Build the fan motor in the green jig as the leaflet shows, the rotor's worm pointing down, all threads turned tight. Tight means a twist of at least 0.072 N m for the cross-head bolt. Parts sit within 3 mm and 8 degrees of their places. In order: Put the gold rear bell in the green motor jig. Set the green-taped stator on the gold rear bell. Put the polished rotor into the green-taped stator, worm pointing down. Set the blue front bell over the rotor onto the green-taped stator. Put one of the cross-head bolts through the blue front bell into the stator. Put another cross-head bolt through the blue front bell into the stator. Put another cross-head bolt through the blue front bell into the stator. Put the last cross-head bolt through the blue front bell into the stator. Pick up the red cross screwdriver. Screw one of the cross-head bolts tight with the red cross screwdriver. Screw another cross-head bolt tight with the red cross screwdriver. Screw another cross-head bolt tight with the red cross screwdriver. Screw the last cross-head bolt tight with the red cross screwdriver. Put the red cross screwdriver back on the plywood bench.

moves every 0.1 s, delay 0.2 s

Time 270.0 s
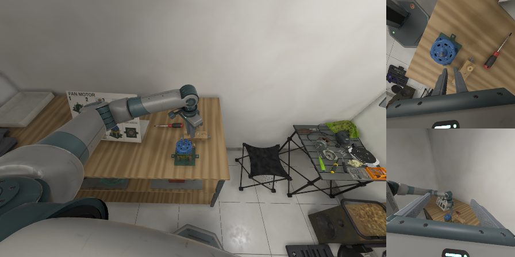C551 R596553298421507561560527575128e631624226 L494663368502600502444500583020e412598340 E516551

L501529539500526500500
L501524536501527500500
L501518532501527500500
L501518528501527501500
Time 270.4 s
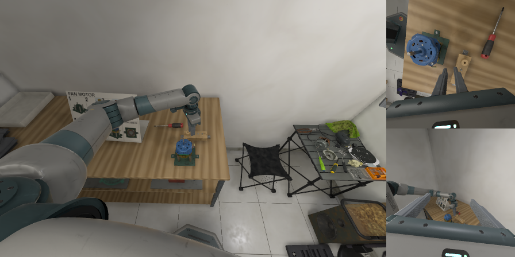C551 R596553298421507561560527575128e631624226 L495672378501600500465501594020e417598341 E516551

L500521524501526501500
L500528519501522501500
L500535513501516500500
L499535507
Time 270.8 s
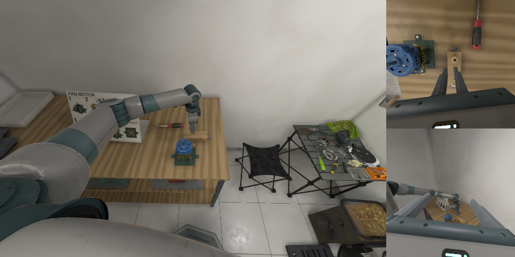C551 R596553298421507561560527575128e631624226 L496679388500600500495500600020e424598343 E516551

L499530503
L498521501
hold
hold
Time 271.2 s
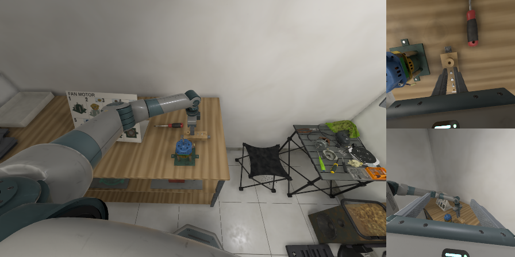C551 R596552298421507561560527575128e631624226 L496689389500600500503500600020e428602341 E516551

hold
hold
L499499499
hold
hold
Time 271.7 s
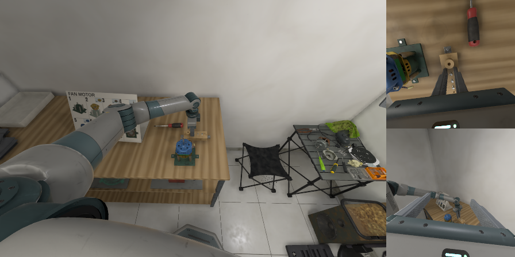C551 R596553298421507561560527575128e631624226 L496690390500600500503500600020e428602341 E516551

L499499499500500500480
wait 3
L499497499
L499491499
L499483499e498490505
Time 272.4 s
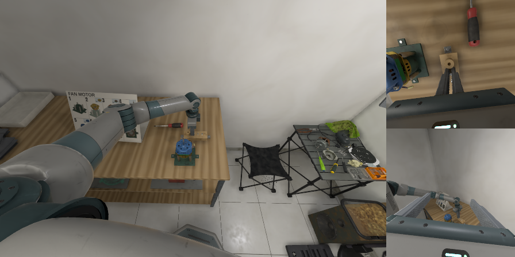C551 R596553298421507561560527575128e631624226 L496690390500600500503500600008e428602341 E516551

L499475499
L499469499
L497461497500499500500
L494455493499497500500
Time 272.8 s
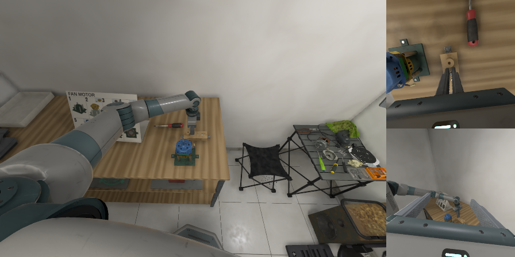C551 R596552298421507561560527575128e631624226 L496686390500600500503500600008e426599342 E516551

L487449484500492500500
L479448474499486500500
L470453465499481500500
L464459460499477500500
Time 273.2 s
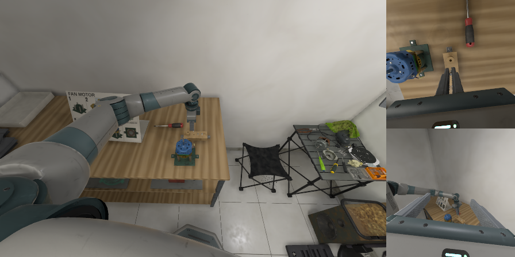C551 R596553298421507561560527575128e631624226 L494673387500600501499499600008e419594343 E516551

L461464458499475500500
L461468456499475500500e454491487
L465470454499474500500e458491487
L470473451499474500500
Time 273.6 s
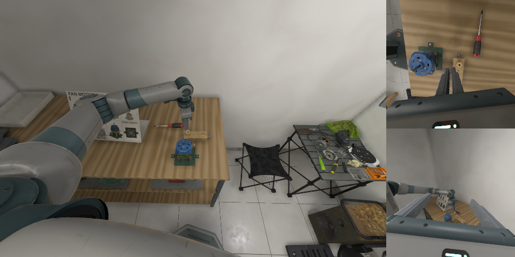C551 R596552298421507561560527575128e631624226 L484660376501600501476499597008e404591340 E516551

L478476446499474500500
L486483442499475500500
L493497440499476501500
L497512444498479501500
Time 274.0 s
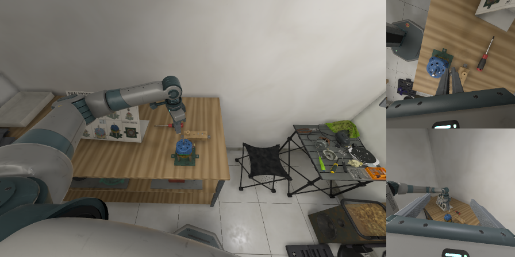C551 R596552298421507561560527575128e632624226 L476653364501600501454499589008e395589337 E516551

L500525458498484500500
L500531473
L500530487
L499524493500498500500
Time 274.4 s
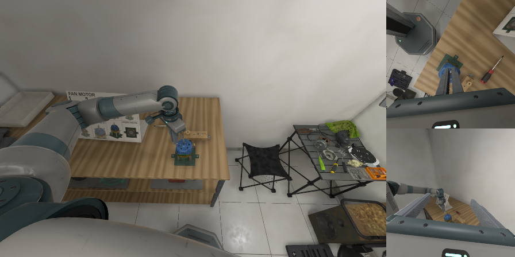C551 R596552298421507561560527575128e632624226 L475655347500600500434500575008e391595333 E516551

L499515497
hold
hold
hold
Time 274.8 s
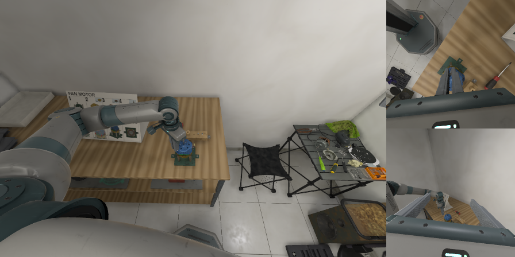C551 R596552298421507561560527575128e632624226 L475662345500600500432500573008e391598331 E516551

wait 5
L499500499
L500502499
L500504499
L500505499
L499505499
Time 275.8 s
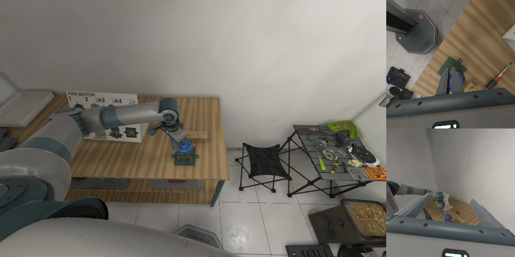C551 R596552298421507561560527575128e632624226 L475663345500600500432500573008e391598331 E516551

L499504499
L499503499
hold
L499501499
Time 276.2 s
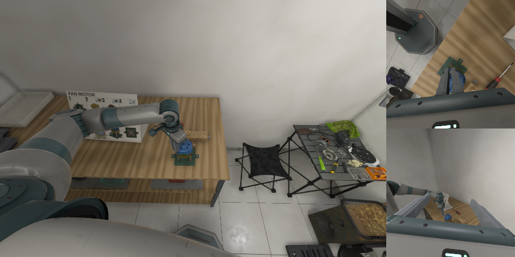C551 R596552298421507561560527575128e632624226 L475664345500600500432500573008e391599331 E516551

hold
hold
L499500500
hold
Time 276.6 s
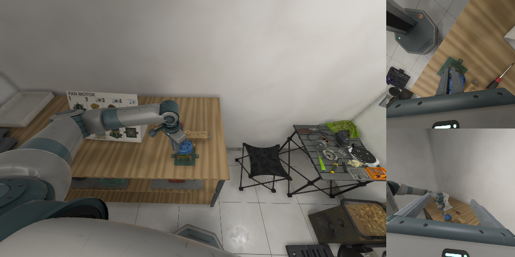C551 R596552298421507561560527575128e632624226 L475665344500600500432500573008e391599330 E516551

L500500500
L500500499
L500500499
L499501499
L499501499
L499501499
L499502499
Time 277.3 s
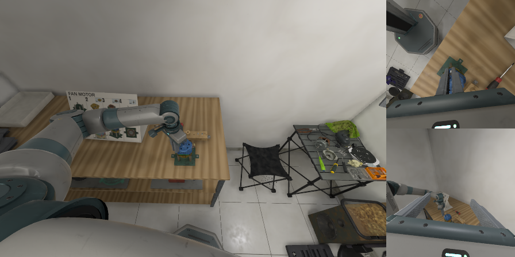C551 R596552298421507561560527575128e632624226 L475666345500600500432500573008e391600330 E516551

L499503499
L499505499
L499506499
L499506499
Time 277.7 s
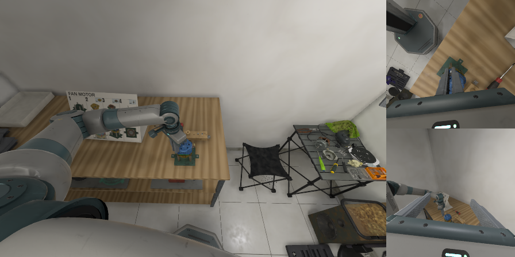C551 R596552298421507561560527575128e632624226 L475666345500600500432500573008e391600330 E516551

L499506499
L499507499
L499507499
L499506499
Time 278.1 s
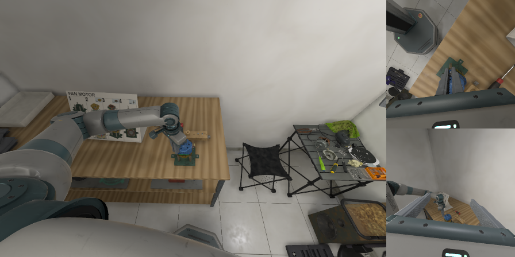C551 R596552298421507561560527575128e632624226 L475669345500600500432500573008e391601330 E516551

L499506499
L499505499
L499505499
hold
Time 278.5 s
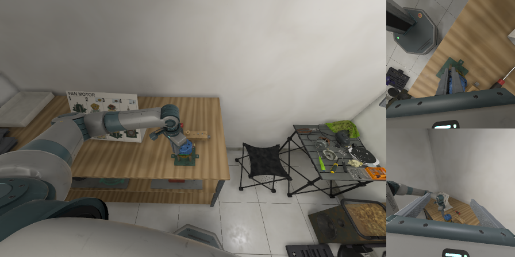C551 R596552298421507561560527575128e632624226 L475671345500600500432500573008e391602329 E516551

L499499499
hold
hold
hold
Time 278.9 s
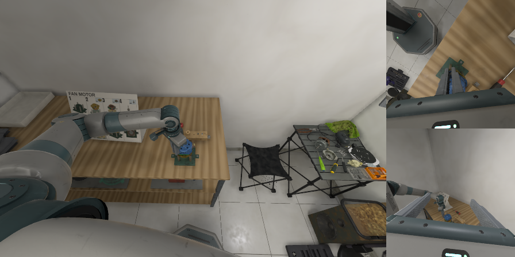C551 R596552299421507561560527575128e632624227 L475671345500600500432500573008e391602329 E516551

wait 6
L500500499
hold
hold
L500500500
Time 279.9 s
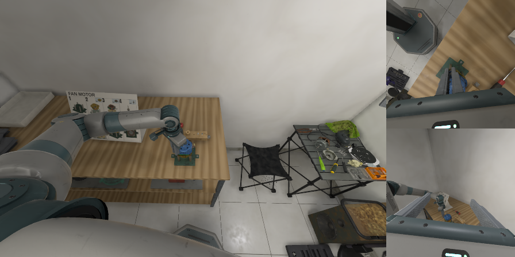C551 R596552298421507561560527575128e632624226 L475671344500600500432500573008e391602329 E516551

L499499500
L498499500
hold
L498500499
hold
L498500498
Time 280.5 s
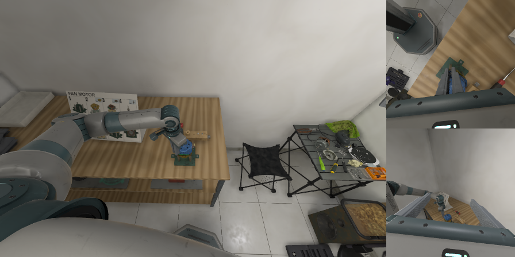C551 R596552298421507561560527575128e632624226 L475671345500600500432500573008e391602329 E516551

L499500498
L499500499
hold
hold
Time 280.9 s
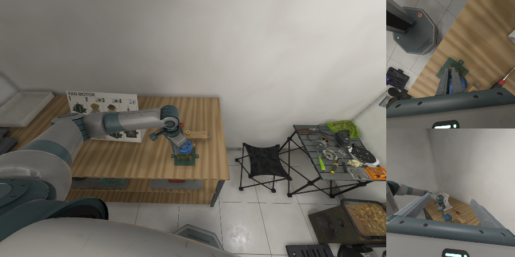C551 R596552298421507561560527575128e631624226 L475671345500600500432500573008e391602329 E516551

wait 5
L499500499
hold
hold
L499501499
hold
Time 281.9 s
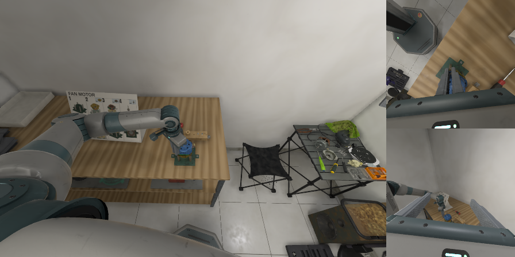C551 R596552298421507561560527575128e632624226 L475671345500600500432500573008e391602329 E516551

hold
hold
hold
hold
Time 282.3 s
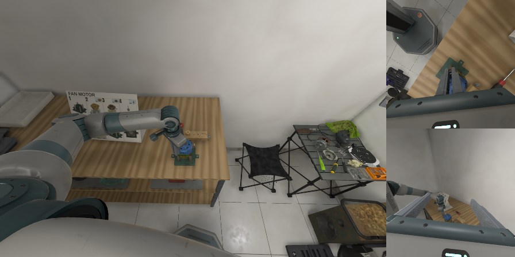C551 R596552298421507561560527575128e632624226 L475672345500600500432500573008e391602329 E516551

hold
L499499499500500500512
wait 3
L500495500
L500486500
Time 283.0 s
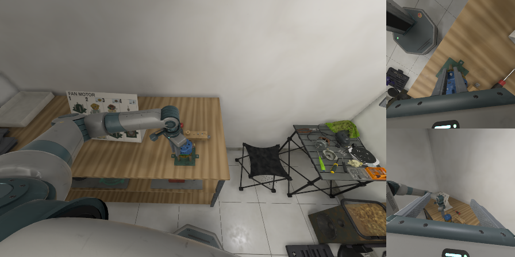C551 R596552298421507561560527575128e632624226 L475672345500600500432500573020e391602329 E516551

L499472502500501500500
L497456505500502500500
L495453516500507500500
L492461532500514500500
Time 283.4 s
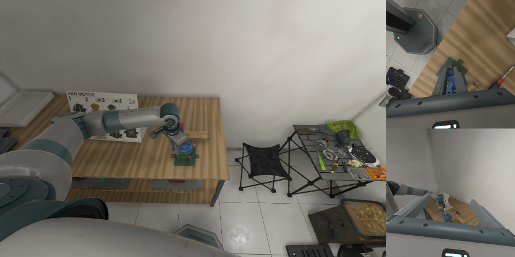C551 R596552298421507561560527575128e632624226 L475666345500600500432500574020e391600330 E516551

L493478547500520501500
L499494556500524501500
L511504558500526500500
L526510556500527500500
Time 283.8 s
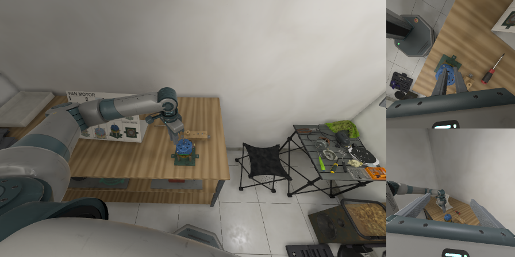C551 R596552299421507561560527575128e632624226 L473657357499600500445500584020e392593334 E516551

L539515552501527500500
L548520548501526500500
L552527545501526499500
L551534543501525499500
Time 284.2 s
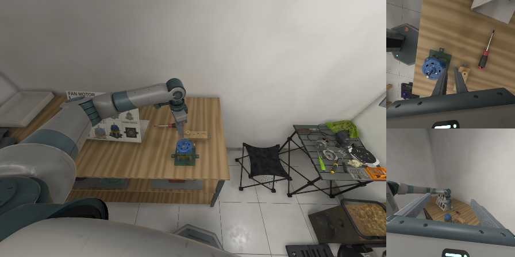C551 R596552298421507561560527575128e632624226 L481660371499600499467501595020e400592339 E516551

L547543538501523499500
L540550532502519499500e559513505
L530554523502514500500
L519552515502509500500
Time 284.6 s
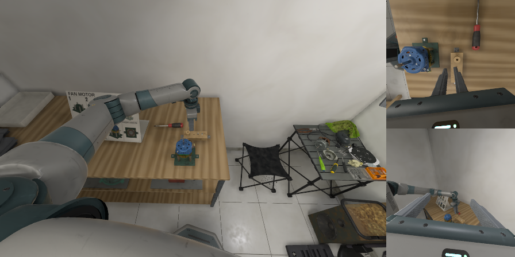C551 R596552298421507561560527575128e631624226 L496670384500600498492502600020e419594343 E516551

L509546508
L503536503
L500524500501501499500
L499513499
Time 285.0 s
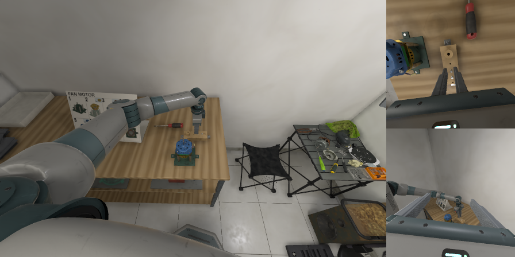C551 R596552298421507561560527575128e631624226 L502687389499600499502501600020e434600342 E516551

hold
hold
hold
hold
